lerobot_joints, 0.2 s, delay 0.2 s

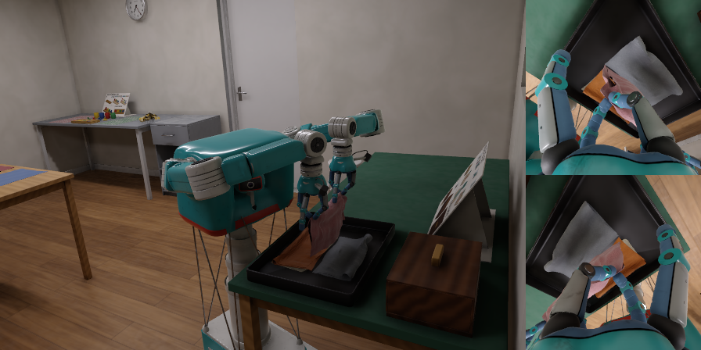R joints 100 42 -67 92 -79 98 57, 468 -97 178, 1 -1 -100, -96 -27 -1, 0, tips 0 -4 119, 76 0 122, 0 9 118, -75 0 121. L joints 100 48 -67 106 -75 97 96, 418 112 178, 0 0 -100, 96 28 0, 0, tips 0 0 120, 75 0 122, 0 -11 120, -76 0 121. Torso joints 322. Base. Camera 1154 -894 635, -71 64 -29, 68 73 -8
{"right_j1.pos": 100.0, "right_j2.pos": 42.1, "right_j3.pos": -67.5, "right_j4.pos": 92.4, "right_j5.pos": -78.7, "right_j6.pos": 98.3, "right_j7.pos": 57.2, "right_grip.pos": 0, "right_thumb_x.pos": 0.0, "right_thumb_y.pos": -4.2, "right_thumb_z.pos": 119.2, "right_index_x.pos": 75.9, "right_index_y.pos": 0.0, "right_index_z.pos": 121.6, "right_middle_x.pos": 0.0, "right_middle_y.pos": 8.7, "right_middle_z.pos": 118.0, "right_ring_x.pos": -75.5, "right_ring_y.pos": 0.0, "right_ring_z.pos": 121.4, "left_j1.pos": 99.6, "left_j2.pos": 47.9, "left_j3.pos": -66.7, "left_j4.pos": 105.5, "left_j5.pos": -74.9, "left_j6.pos": 96.5, "left_j7.pos": 96.4, "left_grip.pos": 0, "left_thumb_x.pos": 0.0, "left_thumb_y.pos": -0.1, "left_thumb_z.pos": 120.3, "left_index_x.pos": 75.2, "left_index_y.pos": 0.0, "left_index_z.pos": 121.5, "left_middle_x.pos": 0.0, "left_middle_y.pos": -10.9, "left_middle_z.pos": 119.9, "left_ring_x.pos": -75.7, "left_ring_y.pos": 0.0, "left_ring_z.pos": 121.4, "t1.pos": 322.0, "forward.pos": 0.0, "left.pos": 0.0, "turn_left.pos": 0.0}

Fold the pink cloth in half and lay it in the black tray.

{"right_j1.pos": 98.9, "right_j2.pos": 41.7, "right_j3.pos": -67.8, "right_j4.pos": 92.2, "right_j5.pos": -79.7, "right_j6.pos": 97.6, "right_j7.pos": 54.1, "right_grip.pos": 0, "right_thumb_x.pos": 0.0, "right_thumb_y.pos": 18.4, "right_thumb_z.pos": 99.3, "right_index_x.pos": 75.6, "right_index_y.pos": 0.0, "right_index_z.pos": 121.7, "right_middle_x.pos": 0.0, "right_middle_y.pos": -21.4, "right_middle_z.pos": 90.7, "right_ring_x.pos": -75.6, "right_ring_y.pos": 0.0, "right_ring_z.pos": 121.6, "left_j1.pos": 98.8, "left_j2.pos": 47.8, "left_j3.pos": -67.5, "left_j4.pos": 107.7, "left_j5.pos": -75.6, "left_j6.pos": 95.2, "left_j7.pos": 100.7, "left_grip.pos": 0, "left_thumb_x.pos": 0.0, "left_thumb_y.pos": -25.0, "left_thumb_z.pos": 96.4, "left_index_x.pos": 75.9, "left_index_y.pos": 0.0, "left_index_z.pos": 121.6, "left_middle_x.pos": 0.0, "left_middle_y.pos": 22.9, "left_middle_z.pos": 89.0, "left_ring_x.pos": -75.7, "left_ring_y.pos": 0.0, "left_ring_z.pos": 121.3, "t1.pos": 322.0, "forward.pos": 0.0, "left.pos": 0.0, "turn_left.pos": 0.0}
